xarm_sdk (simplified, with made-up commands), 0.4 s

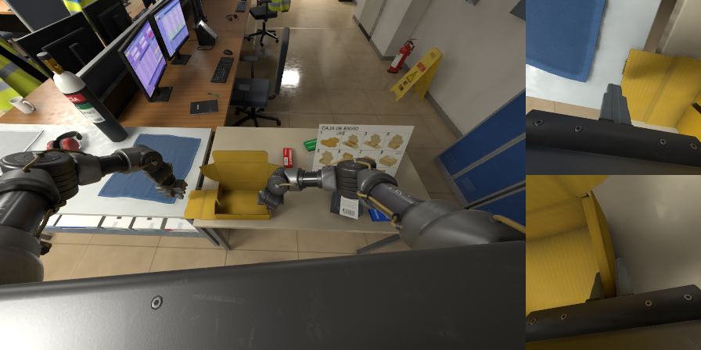R 474 -65 22, 34 -3 -94, -9 -100 0, 9. L 515 352 53, 0 -1 -100, -9 -100 1, 0. Base. Head -4 57. Camera 119 -5 813, 54 -4 -84, -8 -100 0
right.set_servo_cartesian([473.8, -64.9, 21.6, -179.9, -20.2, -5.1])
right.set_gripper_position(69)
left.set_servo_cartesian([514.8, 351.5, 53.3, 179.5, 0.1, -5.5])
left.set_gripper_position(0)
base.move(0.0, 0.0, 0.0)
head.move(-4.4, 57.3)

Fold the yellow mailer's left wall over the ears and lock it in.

right.set_servo_cartesian([475.4, -64.9, 15.7, -179.8, -22.2, -5.5])
right.set_gripper_position(0)
left.set_servo_cartesian([514.5, 351.6, 34.4, 180.2, 0.0, -5.0])
left.set_gripper_position(3)
